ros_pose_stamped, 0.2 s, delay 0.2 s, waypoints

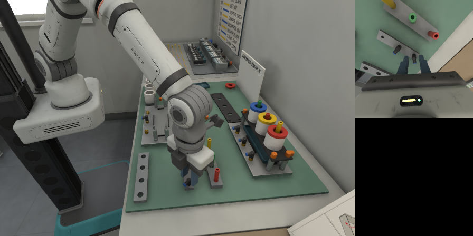R 382 -523 873, 0 1 -100, 39 -92 -1, 28. Base. Camera 260 -814 1302, 25 76 -59, 94 -33 -3
pose: {position: {x: 0.3824, y: -0.5225, z: 0.8733}, orientation: {x: -0.980, y: -0.198, z: -0.002, w: 0.004}}
gripper: {position: 0.0282}
base: {forward: 0.0000, left: 0.0000, turn_left: 0.000}

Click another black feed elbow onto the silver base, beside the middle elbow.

pose: {position: {x: 0.3825, y: -0.5225, z: 0.8551}, orientation: {x: -0.980, y: -0.198, z: -0.002, w: 0.001}}
base: {forward: -0.0005, left: 0.0000, turn_left: 0.000}
